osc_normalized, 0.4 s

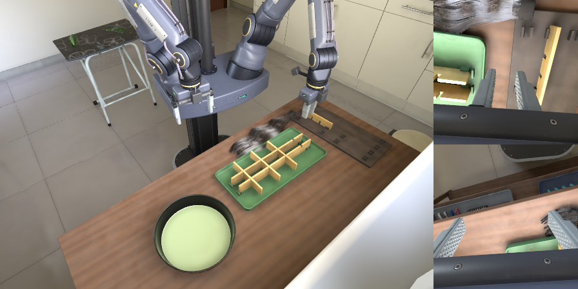R 279 -200 163, 0 0 -100, 0 100 0, 110. L 407 210 90, 0 0 -100, -20 98 0, 26. Base. Camera 946 -443 748, -62 30 -72, 47 88 -4

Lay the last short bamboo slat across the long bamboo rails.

[0.000, 0.002, 0.001, 0.000, 0.000, 0.000, -1.00, -0.169, 0.347, 0.009, -0.005, -0.003, 0.028, 0.53, 0.000, 0.000, 0.000]
